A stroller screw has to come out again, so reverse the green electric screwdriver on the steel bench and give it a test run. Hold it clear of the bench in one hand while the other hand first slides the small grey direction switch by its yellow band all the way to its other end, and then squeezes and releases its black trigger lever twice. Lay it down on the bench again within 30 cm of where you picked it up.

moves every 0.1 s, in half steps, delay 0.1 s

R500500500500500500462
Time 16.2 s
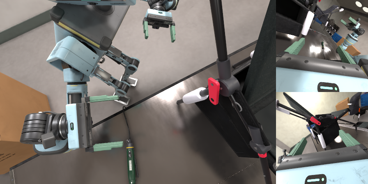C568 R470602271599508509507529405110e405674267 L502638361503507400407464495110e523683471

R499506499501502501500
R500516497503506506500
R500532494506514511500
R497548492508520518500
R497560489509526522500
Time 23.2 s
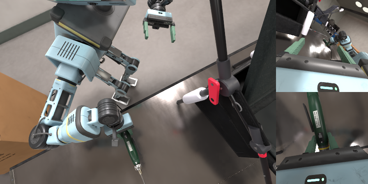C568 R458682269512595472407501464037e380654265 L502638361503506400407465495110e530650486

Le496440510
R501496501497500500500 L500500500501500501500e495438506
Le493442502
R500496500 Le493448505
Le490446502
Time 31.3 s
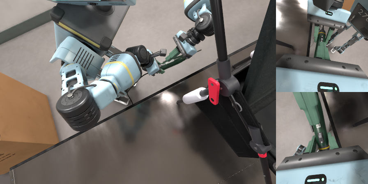C568 R501680350547587517533500406037e439605280 L510665353433570476466500594000e529629441

L499500501
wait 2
L500500500
L496502499
L493506499
L491508498
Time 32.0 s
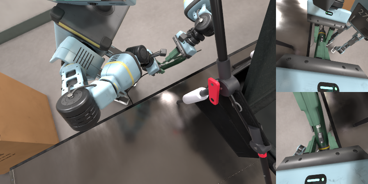C568 R501680350547587517533500406037e439605280 L509666353433570476466500594000e529629441

L491508498
L491506498
L491506498
L491508498
L491508498
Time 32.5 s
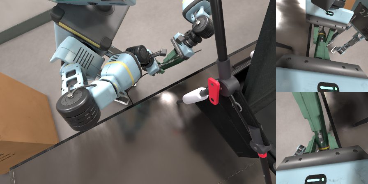C568 R501680350547587517533500406037e439605280 L507668352433570476466500594000e529630441

L491508498
L494508497
L499510499
L501512501
R500498500 L500500500
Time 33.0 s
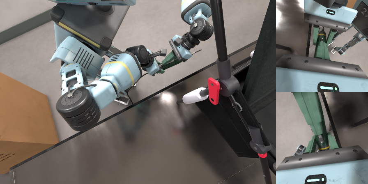C568 R501680350547587517533500406037e439605280 L505670352433570476466500594000e529631441

hold
hold
hold
hold
hold
L489498498
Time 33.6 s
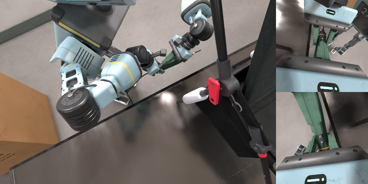C568 R501681350547587517533500406037e439605279 L505670352433570476466500594000e529631441

L479498494
L473500491
L474502493
L473500491
R506494503
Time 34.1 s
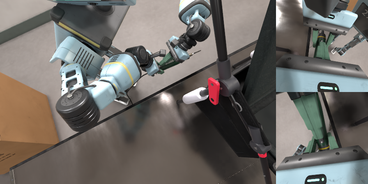C568 R500681350547587517533500406037e438605279 L502670351434571476466500594000e529630440

L501494501
L520488508500502500540
L546490515504500490540
L563494523506500481540
L563500526507500474540
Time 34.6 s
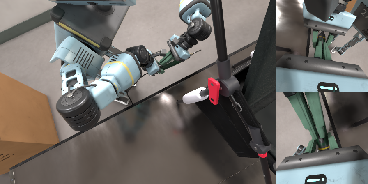C568 R500680350547587517533500406037e439605280 L505669352435573477466500594012e529629440

L560506523509500473540e492462503
L557506520510500471533e490464499
L550506519510500474500
L537506515506500481500
L524502509504500487500
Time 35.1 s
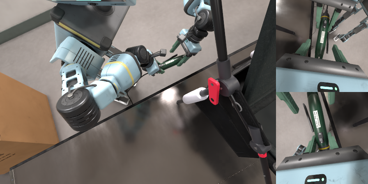C568 R500681350547587517533500406037e439605280 L521669358455588484466500594074e527621441

L513500504
hold
hold
hold
L490518499
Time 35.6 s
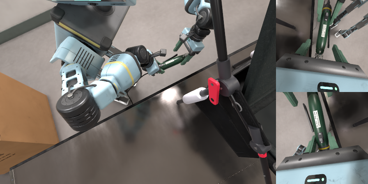C568 R500680350547587517533500406037e439605279 L524669359460590485466500594074e526620441

L480536495
L477546495
L477542495
L486526498
hold
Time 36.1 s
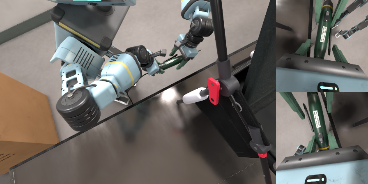C568 R500680350547587517533500406037e439605279 L520679358459590486466500594074e528623441

hold
L500500500501500499463
hold
hold
hold
hold
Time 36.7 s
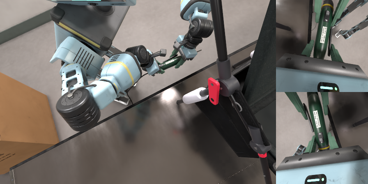C568 R500680350547587516533500406037e439605279 L520679358460591486466500594046e528624441

hold
hold
L499498501500502500493
L499498501500502500525
hold
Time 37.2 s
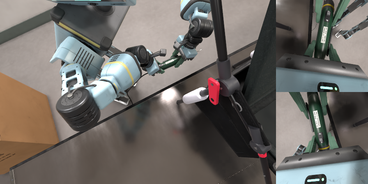C568 R500680350547587517533500406037e438605279 L520679358460591486466500594042e527623441

hold
hold
hold
hold
L500500500500500500470
hold
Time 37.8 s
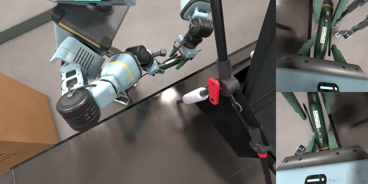C568 R500680350547587517533500406037e439605279 L519679358460591486467500594067e527623441

hold
L499500499
hold
hold
L499500501500500500493
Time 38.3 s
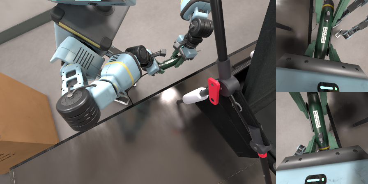C568 R500680350547587517533500406037e439605279 L520679358460591486466500594042e527623441

L499500501500500500504
L499500501500502500525
hold
hold
hold
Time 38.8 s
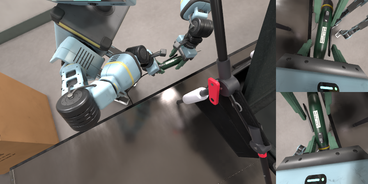C568 R500680350547587517533500406037e439605279 L519679358460591486467500594067e528624441

hold
hold
L509484502500500500523
L516464506e494478503
L526442513
R497496500 L532430521
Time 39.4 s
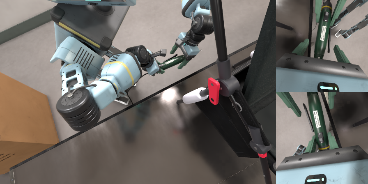C568 R500680350547587517533500406037e439605279 L522674359460591486467500594090e527622441

R490490496500504503500 L533430538
R477478492499508507500 L528438553
R458462486498514514500 L522446559
R440452483498520520500 L516458553
R430446479498524523500 L511472538
